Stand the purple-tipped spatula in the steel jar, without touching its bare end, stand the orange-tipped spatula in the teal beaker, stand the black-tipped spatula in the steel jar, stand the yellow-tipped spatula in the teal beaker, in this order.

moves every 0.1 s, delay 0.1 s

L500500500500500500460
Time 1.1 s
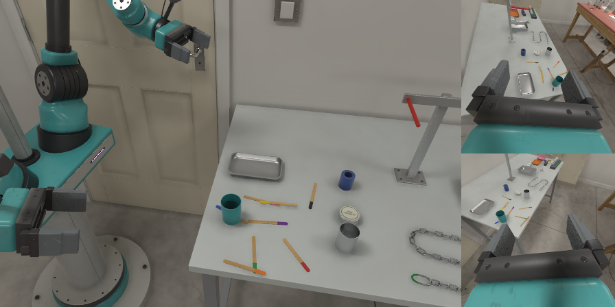C541 R445606337594527519526477406094 L480598478587524456455500411094

L500497500500499499460
L501492499500498498460
L507493494501495499460
L514500487502490501460
L521512479505487505464
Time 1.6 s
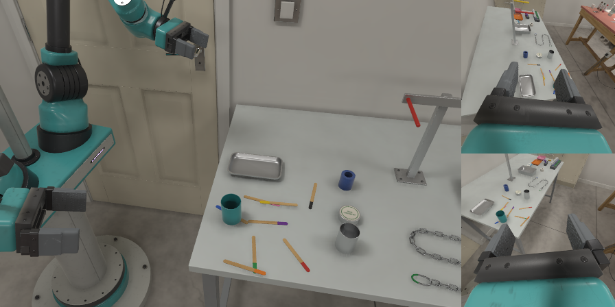C541 R445606337594527519526477406094 L482595476589523462460501408061

L526523473507486509500
L530532468508487511500
L530537467507488512500
L529539467507489512500
L529539467506490512500
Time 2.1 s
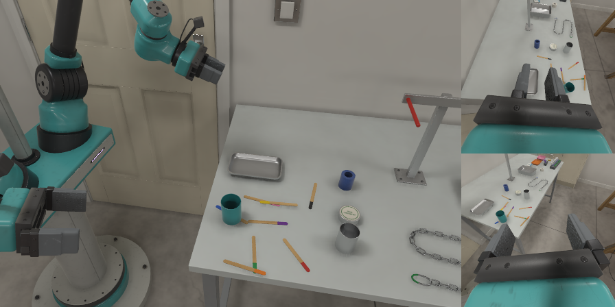C541 R445606337594527519526477406094 L497610460590543488483508402029

L528539468505492512500
L528540468505492512500
L528541467505493512500
L528541466505494512500
L527540467504494512500
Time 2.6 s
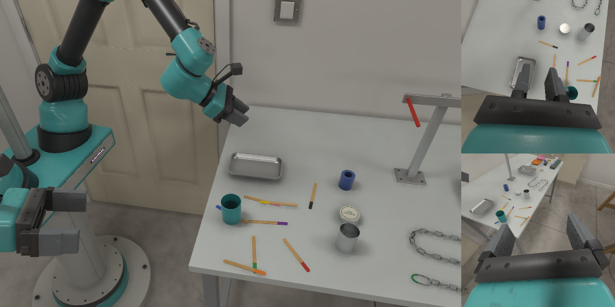C541 R445606337594527519526477406094 L513632443578563506495516401029

L526540468503495512500
L526540468502496512500
L526541468501496513500
L525540469500497514500
L524539470499498514500
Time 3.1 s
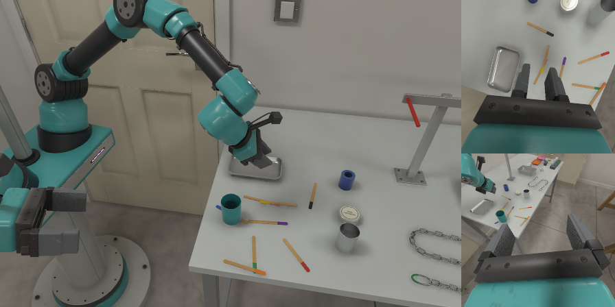C541 R445606337594527519526477406094 L527655425559579516500520402029

L522537470496499516500
L521537471494500518500
L518532476492501517500
L514528480490502515500
L509519486491502512500
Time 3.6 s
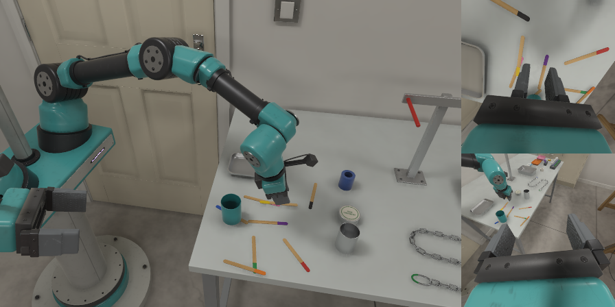C541 R445606337594527519526477406094 L538674410532595507496509401029

L505513492493502509500
L502506497496501505500
L501503499
hold
hold
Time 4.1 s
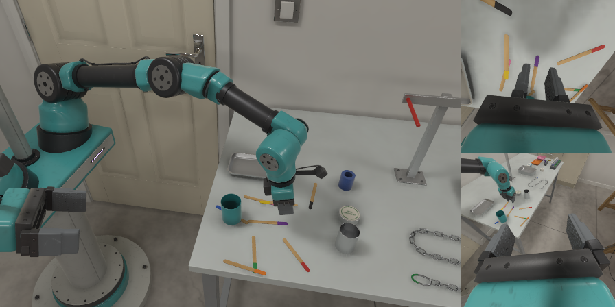C541 R445606337594527519526477406094 L540679407521598499493500400029

L501501501500500500492
L503509500
L506518500
L508524500
L508527500
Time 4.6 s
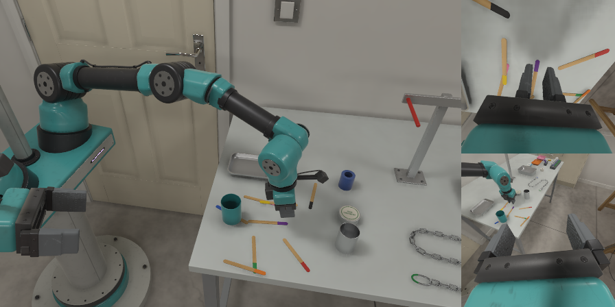C541 R445606337594527519526477406094 L542684407520598499493500400021

L506525499
L504520500
L502514500
L500509500
L500504500
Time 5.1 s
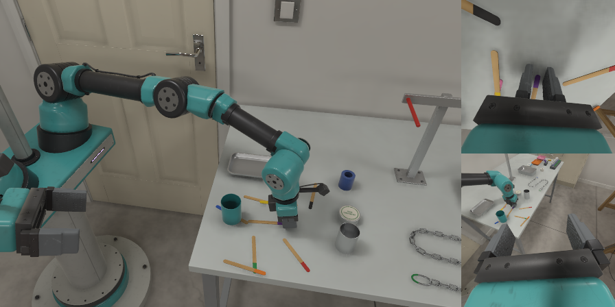C541 R445606337594527519526477406094 L544695407520598499493500400021

hold
L500502500500500500478
hold
hold
hold
hold
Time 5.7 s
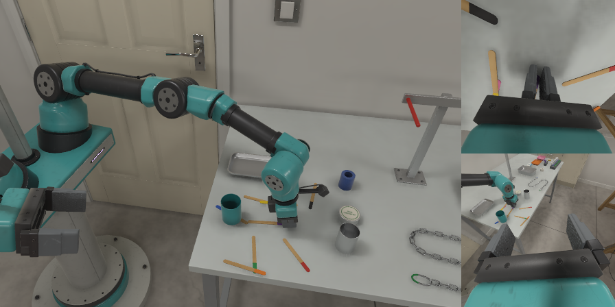C541 R445606337594527519526477406094 L544695407520598498493500400009

hold
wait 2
L501496500500500499500
L501489501
L503476500501499495500
L506467498503498489500
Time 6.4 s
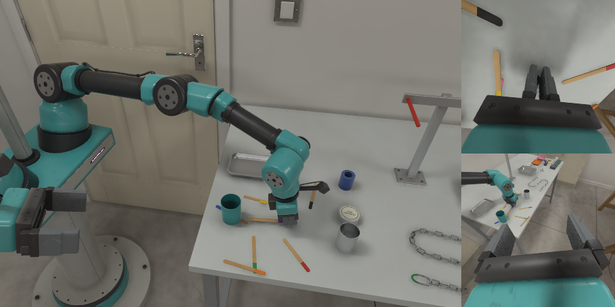C541 R445606337594527519526477406094 L544692407522598499493500400009

L512462497506496481500
L516464496509495474500
L518467494508496470500
L520468492506497468500
L522468491503499468500
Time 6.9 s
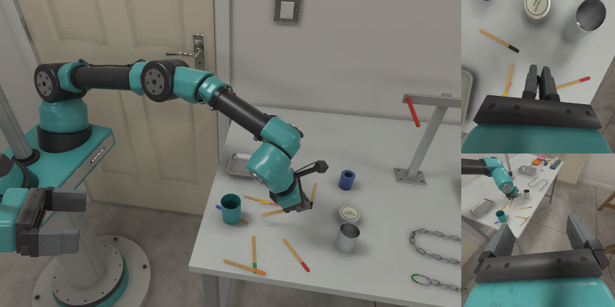C541 R445606337594527519526477406094 L552673405560579512503513401009

L523468489501502468500
L524468488499504469500
L523470486497507470500
L525471486495509471500
L524473485494511473500
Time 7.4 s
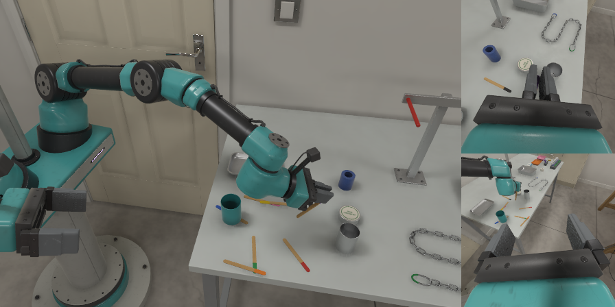C541 R445606337594527519526477406094 L564657400594535506503509400009

L523475485494513476500
L522478485494515478500
L520482487493516481500
L517486487494518484500
L513490488495518488500
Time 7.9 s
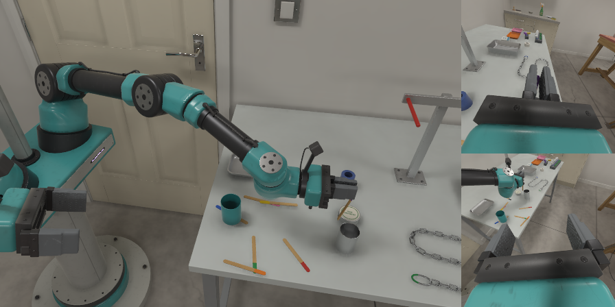C541 R445606337594527519526477406094 L576645392598495479479501402009

L511494489496518492500
L508500492498517496500
L505504495500514499500
L502508496501510501500
L501508498501506502500
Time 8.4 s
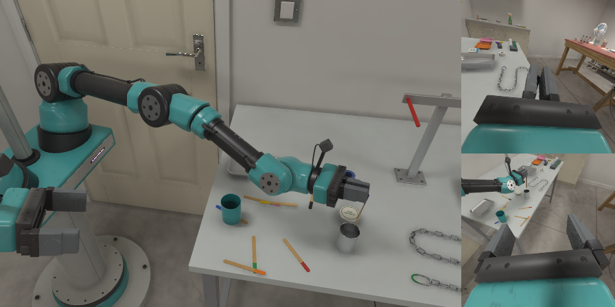C541 R445606337594527519526477406094 L581644388587486452452500413009

L500505500500503502500
L500502501
hold
hold
L500506500
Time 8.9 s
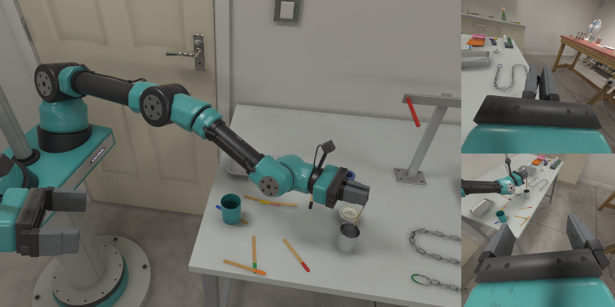C541 R445606337594527519526477406094 L581645388585488449448500415009

L500513500
L500521499
L500526499500500499500
L500529499
L500526500
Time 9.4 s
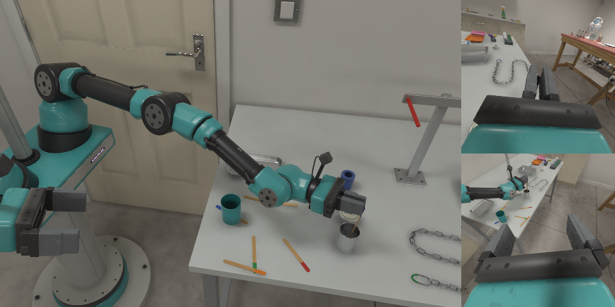C541 R445606337594527519526477406094 L581655387585487448448500415009

L500522500
L500517500
L500511500
L500507500500500500512
hold
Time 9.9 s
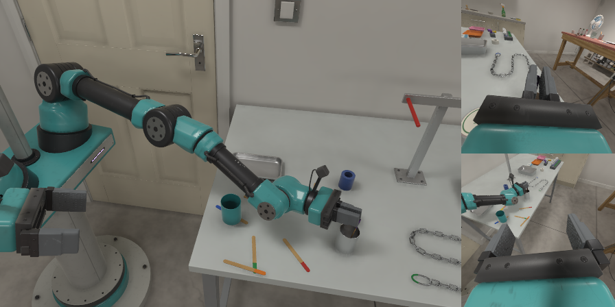C541 R445606337594527519526477406094 L581665387585487449448500415009

hold
hold
hold
hold
L499500501501501502500
L497499501502502503509
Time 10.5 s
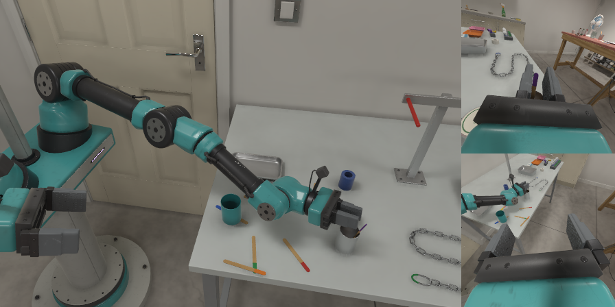C541 R445606337594527519526477406094 L581665387585488448448500415021

L493496503504503505500
L486496504505503507500
L477495504506504508500
L467499501507505510500
L458500499507502511500
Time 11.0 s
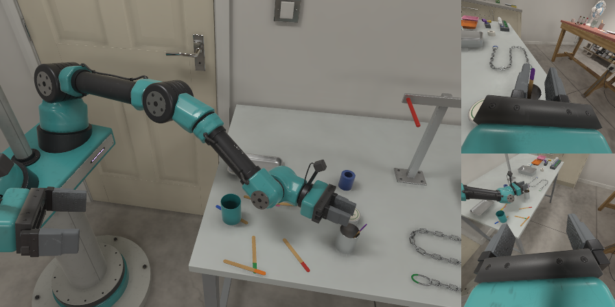C541 R445606337594527519526477406094 L574664389583500444444501417030

L450503495507499511500
L448507492506497511500
L447508492506495511500
L446510490507494511500
L447511489507494511500
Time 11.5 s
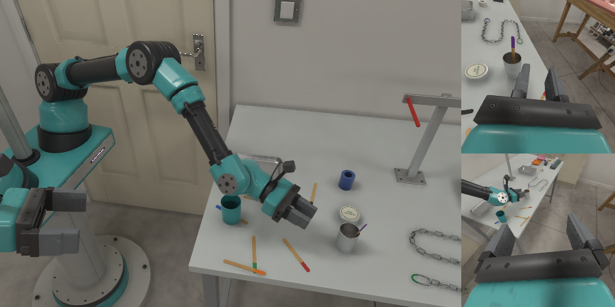C541 R445606337594527519526477406094 L548666386582522447446499416030

L446512488507494512500
L446514488507494512500
L449514488507494513500
L452515489507494514500
L457515490508494515500
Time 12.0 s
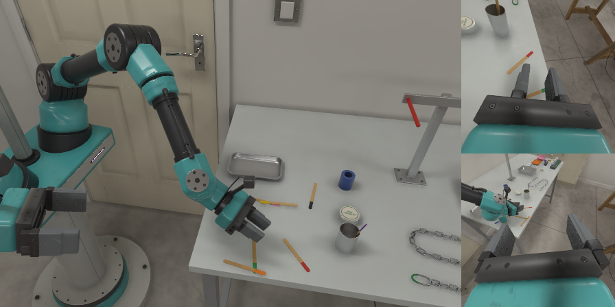C541 R445606337594527519526477406094 L520672380580545460456499410030

L463514491508494516500
L473512493507496515500
L482510495506497513500
L490508497504498510500
L495506498502499507500
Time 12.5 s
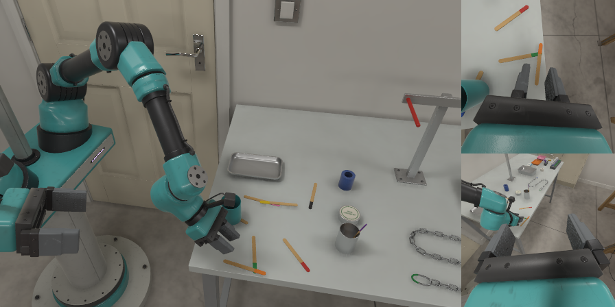C541 R445606337594527519526477406094 L502679376568568475465501406030

hold
L500502499500500502500
hold
hold
L502507499500500500492
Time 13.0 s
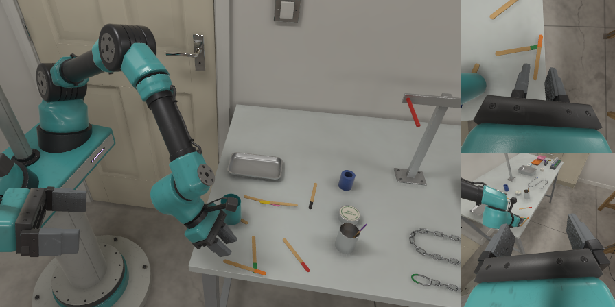C541 R445606337594527519526477406094 L501680376564574477466500406030

L504515499
L505521498
L505521497499500499500
L503520498
L501516499
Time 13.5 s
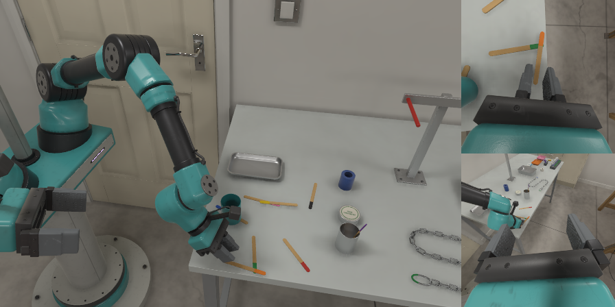C541 R445606337594527519526477406094 L503689375564573477466500406022

L500512500
L500507500
hold
hold
L501503500500500500478
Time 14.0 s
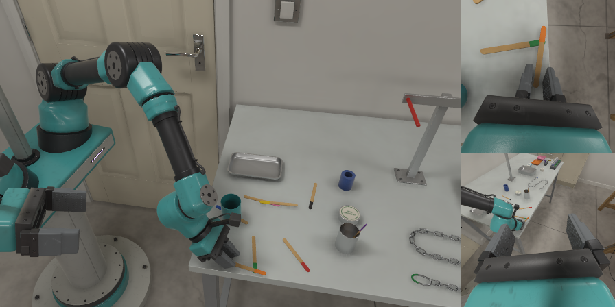C541 R445606337594527519526477406094 L503693375564573476466500406022

hold
hold
hold
hold
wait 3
L500497500
